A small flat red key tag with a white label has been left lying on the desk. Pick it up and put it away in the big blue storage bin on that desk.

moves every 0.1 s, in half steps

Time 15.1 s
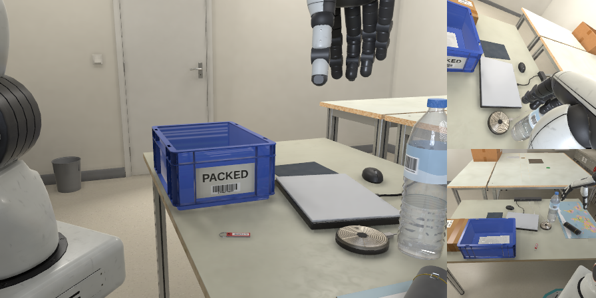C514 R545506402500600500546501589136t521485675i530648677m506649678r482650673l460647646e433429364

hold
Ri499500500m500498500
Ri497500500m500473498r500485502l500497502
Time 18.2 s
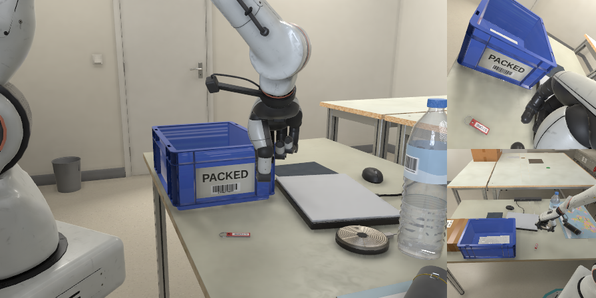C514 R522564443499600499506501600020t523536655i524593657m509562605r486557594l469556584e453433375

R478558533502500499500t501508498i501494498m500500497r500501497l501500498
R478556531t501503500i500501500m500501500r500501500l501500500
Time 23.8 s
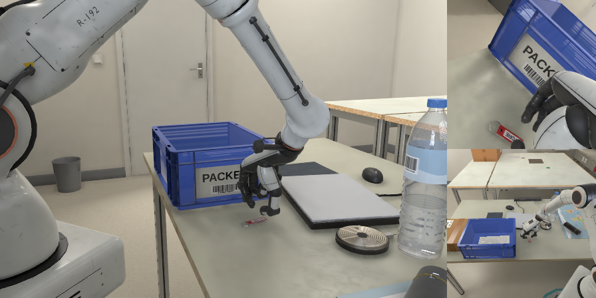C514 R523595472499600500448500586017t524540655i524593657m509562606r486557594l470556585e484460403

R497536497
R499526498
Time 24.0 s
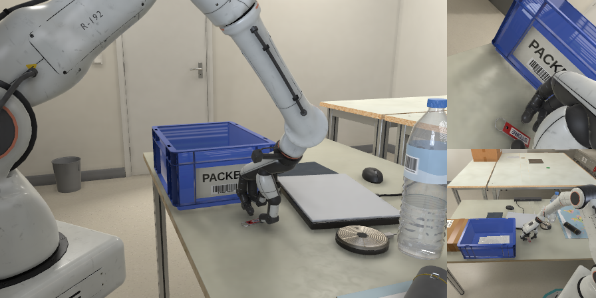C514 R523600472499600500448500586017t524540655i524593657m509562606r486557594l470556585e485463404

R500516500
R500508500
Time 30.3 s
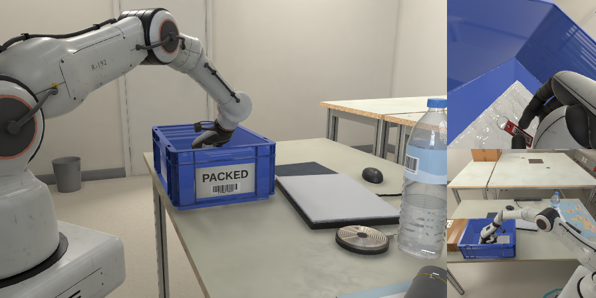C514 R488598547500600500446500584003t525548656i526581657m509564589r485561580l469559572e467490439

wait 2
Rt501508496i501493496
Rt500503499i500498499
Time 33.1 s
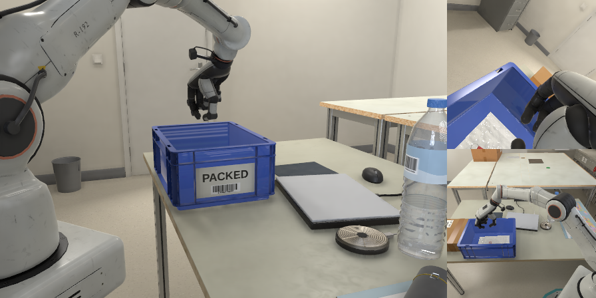C514 R486546542501600501446500584014t524541655i525592657m509561605r486557594l470555585e461463426

R479444436
R481462436
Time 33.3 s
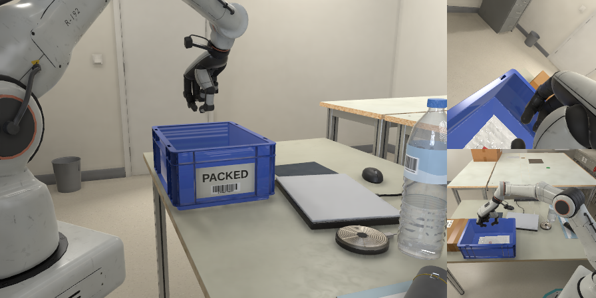C514 R484540535501600501447499584014t524541655i525592657m509561605r486557594l470555585e458456420

R484474446
R490488468
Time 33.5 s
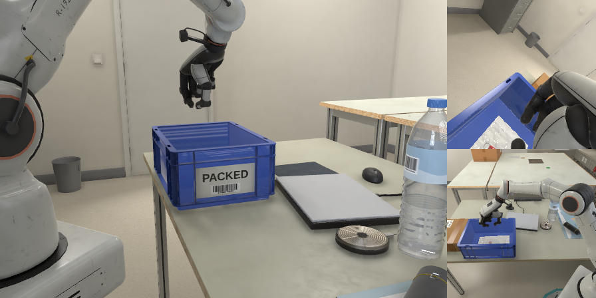C514 R482537530501600501446499584014t524541655i525592657m509561605r486557594l470555585e456450415

hold
hold
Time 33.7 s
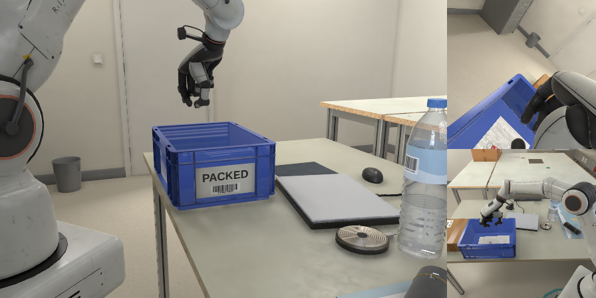C514 R482536528501600501446500584014t524541655i525592657m509561605r486557594l470555585e455450414

hold
hold
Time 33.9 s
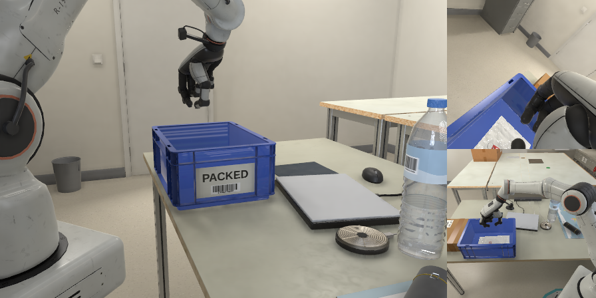C514 R482537528500600500446500584014t524541655i525592657m509561605r486557594l470555585e456450414

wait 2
R501498496
hold
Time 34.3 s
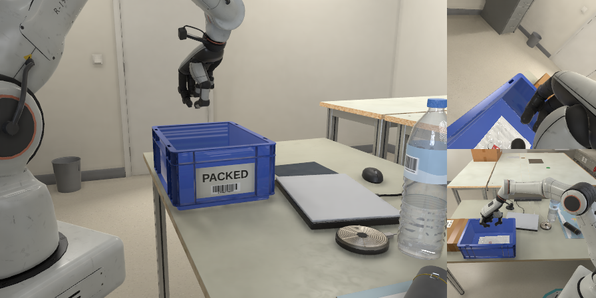C514 R482537528500600500446500584014t524541655i525592657m509561605r486557594l470555585e456450414

hold
hold
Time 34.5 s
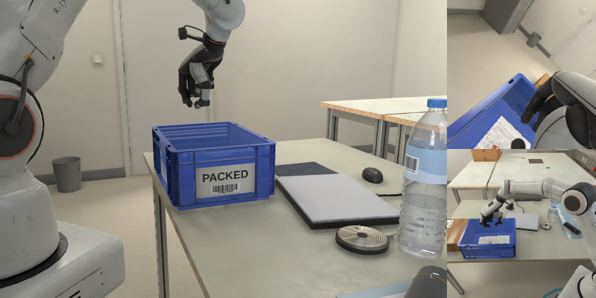C514 R482537528500600500446500584014t524541655i525592657m509561605r486557594l470555585e456450414

hold
hold
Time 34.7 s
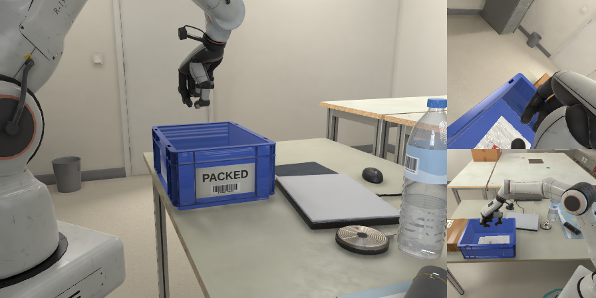C514 R482537528500600500446500584014t524541655i525592657m509561605r486557594l470555585e456450414

hold
hold
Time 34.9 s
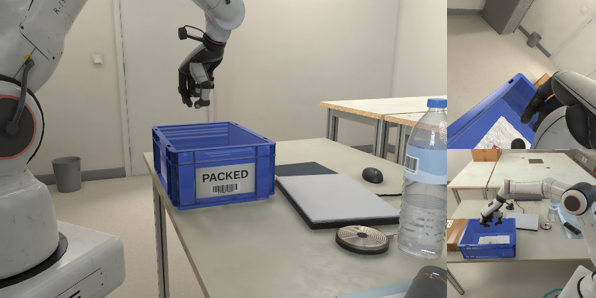C514 R482537528500600500446500584014t524541655i525592657m509561605r486557594l470555585e456450414

hold
hold
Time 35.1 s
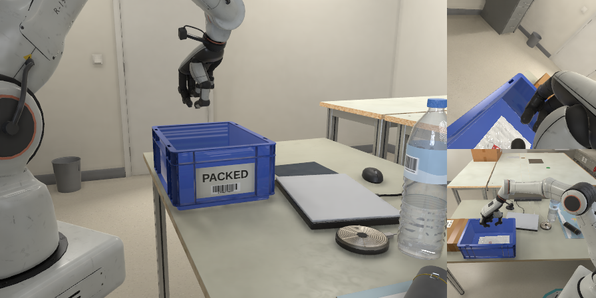C514 R482537528500600500446500584014t524541655i525592657m509561605r486557594l470555585e456450414

done
